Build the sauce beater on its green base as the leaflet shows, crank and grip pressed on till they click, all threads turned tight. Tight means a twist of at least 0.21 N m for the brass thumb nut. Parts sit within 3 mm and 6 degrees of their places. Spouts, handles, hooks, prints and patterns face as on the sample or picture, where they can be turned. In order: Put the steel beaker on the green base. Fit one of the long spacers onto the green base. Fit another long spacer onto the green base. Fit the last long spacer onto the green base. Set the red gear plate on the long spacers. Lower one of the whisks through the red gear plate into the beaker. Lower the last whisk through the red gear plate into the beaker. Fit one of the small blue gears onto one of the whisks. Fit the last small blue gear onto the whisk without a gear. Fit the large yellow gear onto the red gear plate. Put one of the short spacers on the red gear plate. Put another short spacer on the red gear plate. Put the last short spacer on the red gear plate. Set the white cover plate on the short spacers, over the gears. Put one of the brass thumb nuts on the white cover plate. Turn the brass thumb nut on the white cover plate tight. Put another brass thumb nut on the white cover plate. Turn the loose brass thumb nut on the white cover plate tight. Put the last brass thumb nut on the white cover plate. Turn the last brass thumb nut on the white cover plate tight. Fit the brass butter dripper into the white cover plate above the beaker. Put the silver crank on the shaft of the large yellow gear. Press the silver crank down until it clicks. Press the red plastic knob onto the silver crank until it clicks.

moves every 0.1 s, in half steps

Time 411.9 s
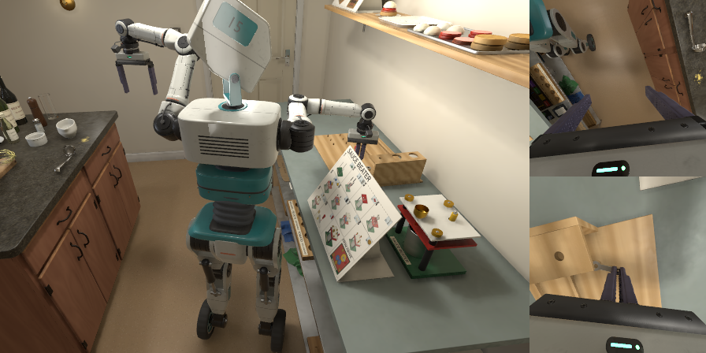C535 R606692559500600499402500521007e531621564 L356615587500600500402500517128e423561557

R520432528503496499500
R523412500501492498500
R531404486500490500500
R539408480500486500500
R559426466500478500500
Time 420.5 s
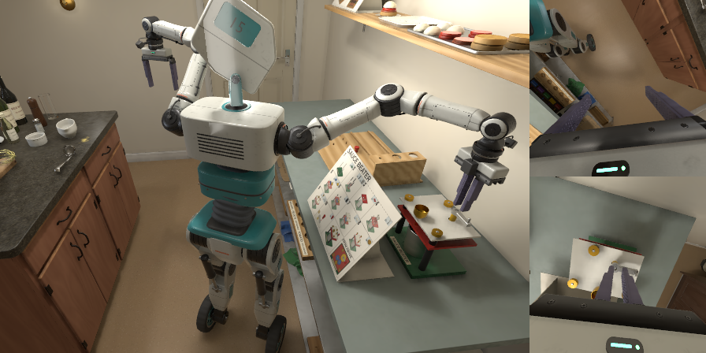C535 R645651430500600500521500402019e596586485 L376615605500600500406500535128e437561563

R497524516
R500518502
hold
hold
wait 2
R500500500500500500481
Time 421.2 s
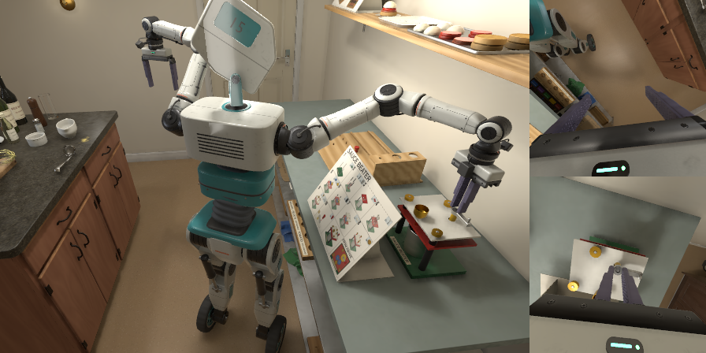C535 R645654431500600500521500402019e596587487 L376615605500600500406500535128e437561563

hold
R500500500
hold
hold
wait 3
R500502500
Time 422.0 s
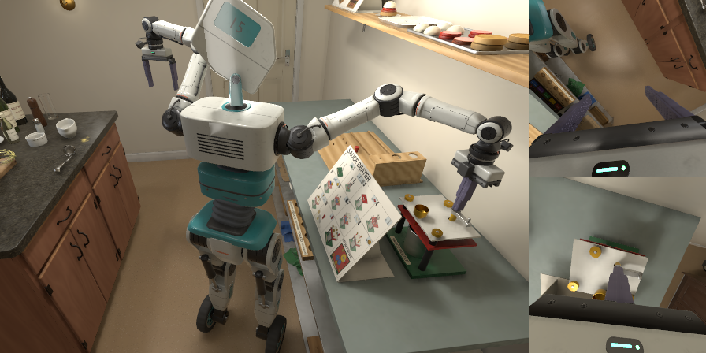C535 R645654431500600500521500402000e596587487 L376615605500600500406500535128e437561563

R500504500
R500506500
R500506500
R500508500
R500510500
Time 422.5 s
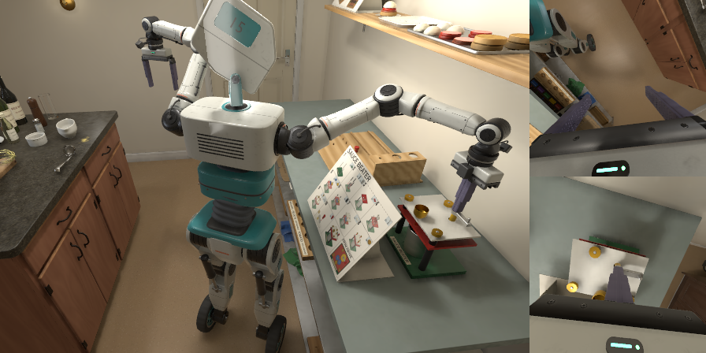C535 R645655431500600500521500402000e596588488 L376615605500600500406500535128e437561563

R500512500
R500518500
R500522500
R500526500
R500530498
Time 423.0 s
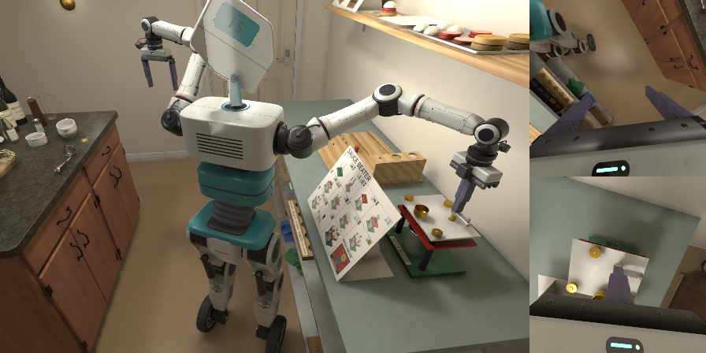C535 R645656431501600499521499402000e596588488 L376615605500600500406500535128e437561563

R500534498
R500540498
R500544498
R500548498
R507508497500500502500
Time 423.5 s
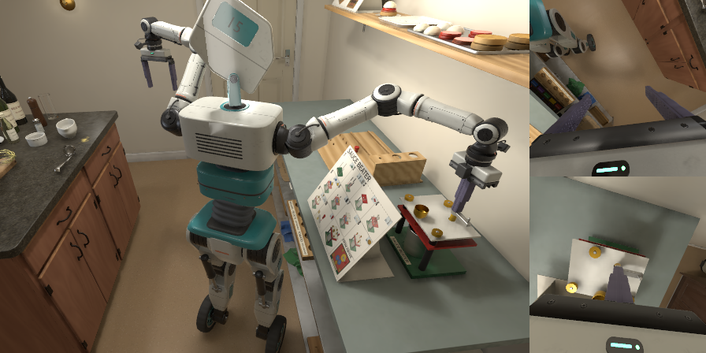C535 R645656431501600499521499402000e596588488 L375616605500600500406500535128e437561563

hold
hold
R502508500500500498500
hold
hold
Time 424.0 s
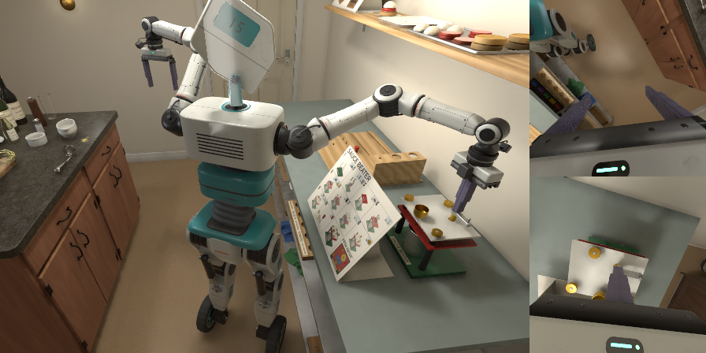C535 R645656431500600499521499402000e596588488 L376615605500600500406500535128e437561563

R502492500500500500540
R500474500502500500540
R498460500502500500540
R497460506502500498540
R498480526501494496533
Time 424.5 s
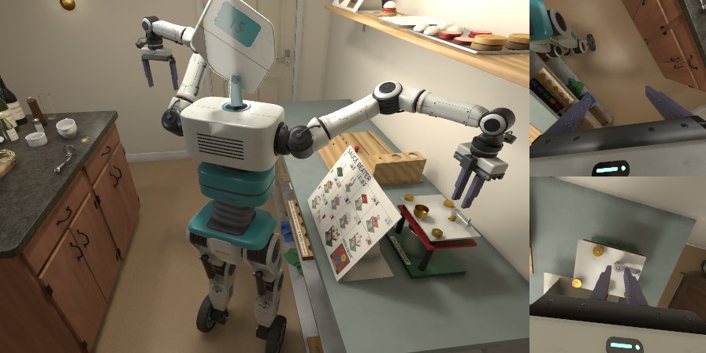C535 R645648432501600501522501402040e595585487 L376615605500600500406500535128e437561563

R494502552501488496500
R491514578501482494500
R490518596503476492500
R487518603504474490500
R487518603504474490500
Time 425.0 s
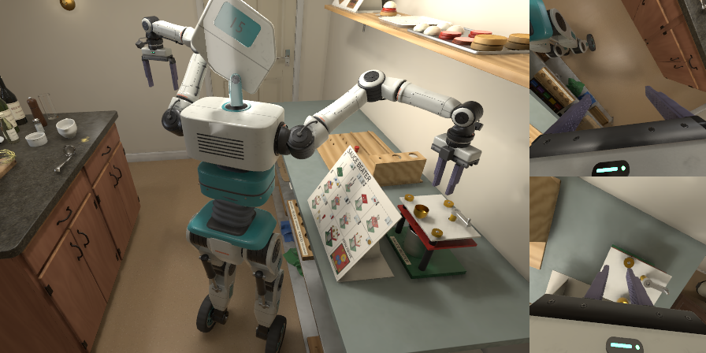C535 R642652456509600504541500409041e587582506 L376615605500600500406500535128e437561563

R487520603505474493500
R487520603505476493500
R489518604508476491500
R487518605507474493500
R487518605507474493500
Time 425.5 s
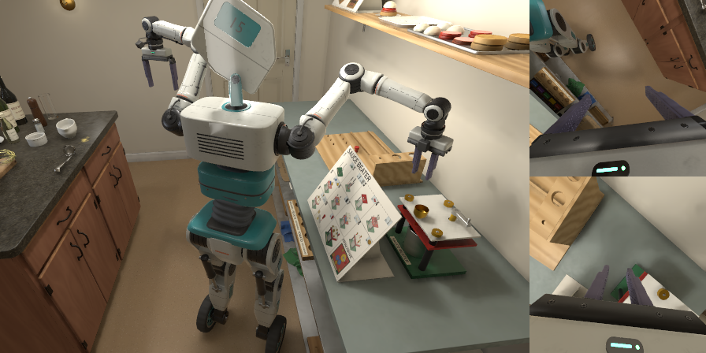C535 R639657485514598512562500422041e573580523 L376615605500600500406500535128e437561563

R487518605507476493500
R487518603507476493500
R487518605507474493500
R487518605509474493500
R485518605509474493500
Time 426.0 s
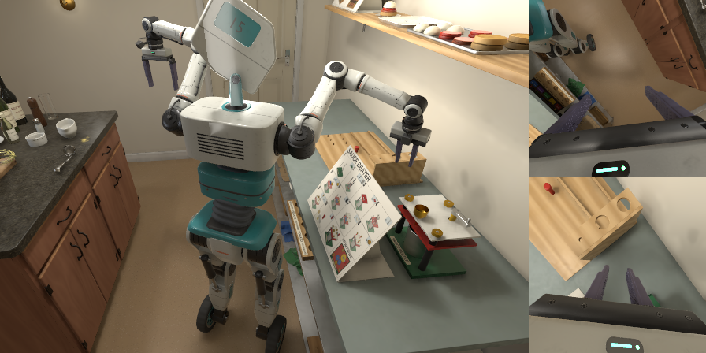C535 R635663514517596522579500439041e560581534 L376615605500600500406500535128e437561563

R485518605509474493500
R485518605509476495500
R485518605509476495500
R485518605511474496500
R485518605511474496500
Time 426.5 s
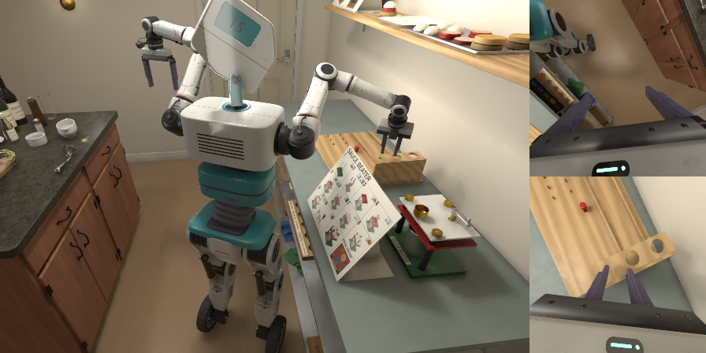C535 R631668544515593534592500460041e552584540 L376615605500600500406500535128e437561563

R485522605511476496500
R483526603511476498500
R483528603511476498500
R483534601511476498500
R484536599511476498500
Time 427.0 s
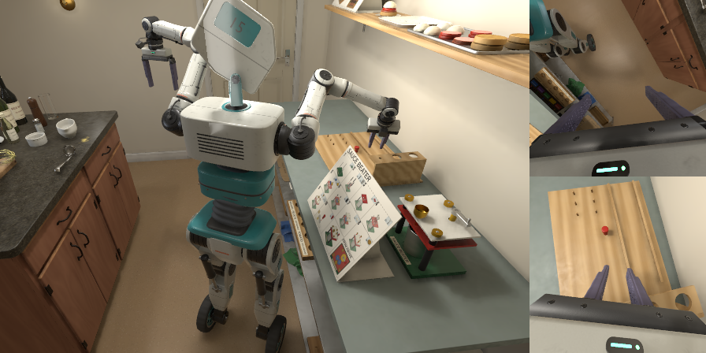C535 R626676573508589545599500483041e550591543 L376615605500600500406500535128e437561563

R486538597511476498500
R486540597511476498500
R484540597510478500500
R482540594510478500500
R485538593510478500500
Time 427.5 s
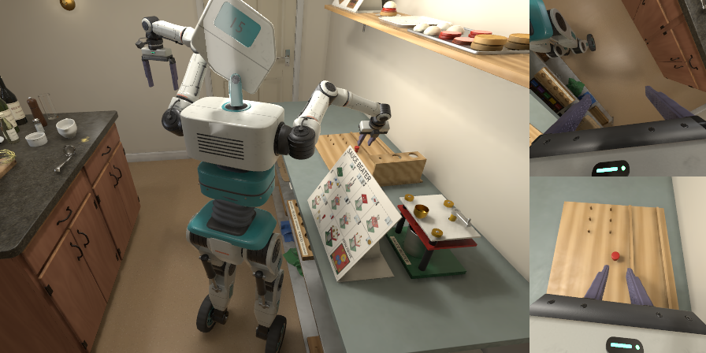C535 R621687600497585553600500506041e555603545 L376615605500600500406500535128e437561563

R486536587510478500500
R489528565508484499500
R495518542506490499500
R499506520
hold
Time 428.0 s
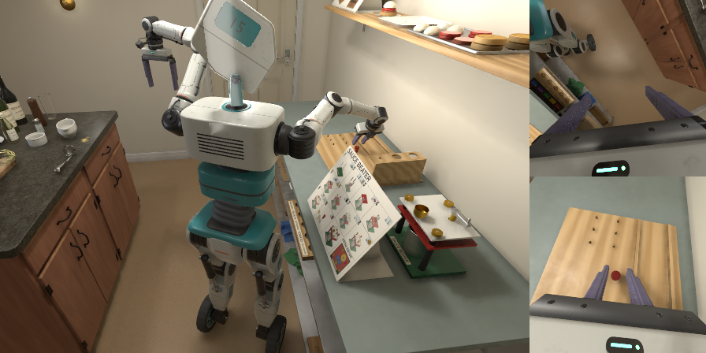C535 R619693613491582557599500517041e561613544 L376615605500600500406500535128e437561563

hold
hold
R498514500500500502500
R496526499
R498532500
R500530500
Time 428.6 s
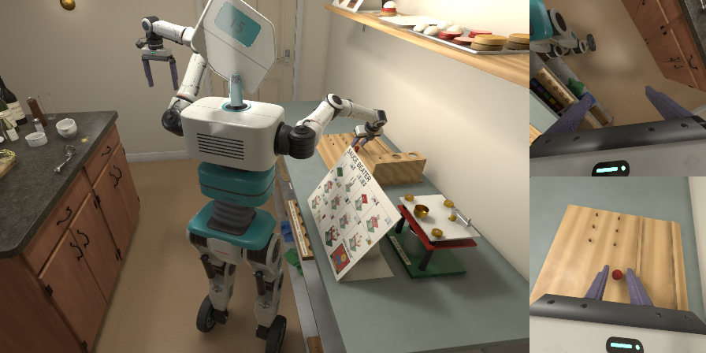C535 R619697613490582557599501517041e562616544 L376615605500600500406500535128e437561563

R500518500
R500506498
hold
hold
R500500500500500500460
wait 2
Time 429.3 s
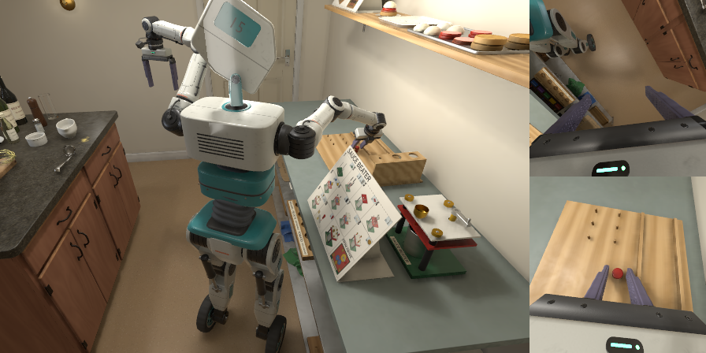C535 R619699612490582557599500517041e562617544 L376615605500600500406500535128e437561563

hold
hold
hold
hold
hold
R500482500
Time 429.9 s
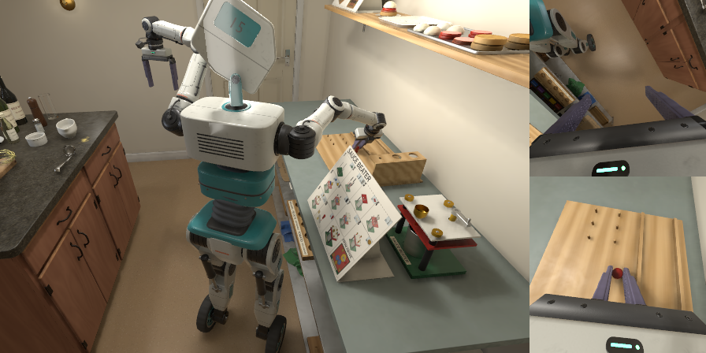C535 R619699612490582557599500517024e562617544 L376615605500600500406500535128e437561563

R501464494500502500500
R505454470500506500500
R507450442500512500500e471434505
R509448422500518500500e469426503
R509450410498520502500
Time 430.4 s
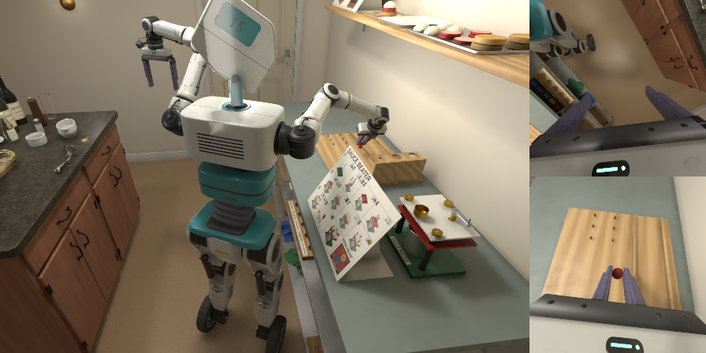C535 R620688604495581558600500509024e556603545 L376615605500600500406500535128e437561563

R510454404498520502500
R512454403498520500500
R512452403500520500500
R512452403500520502500
R512456403498520502500
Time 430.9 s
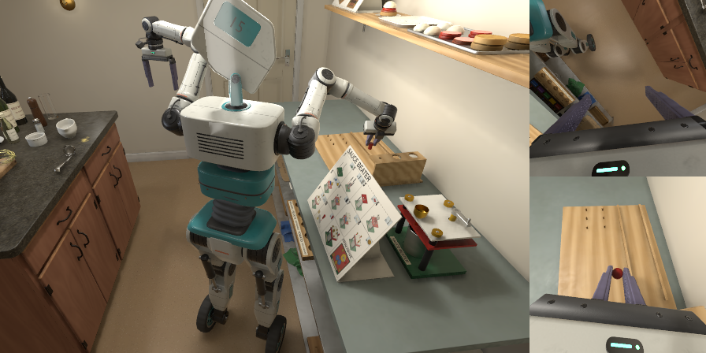C535 R623674574507581558599500488024e550588542 L376615605500600500406500535128e437561563

R512458401498520502500
R513460399498522500500e502458476
R513466397498522500500
R513472395500522502500
R513478395500522502500
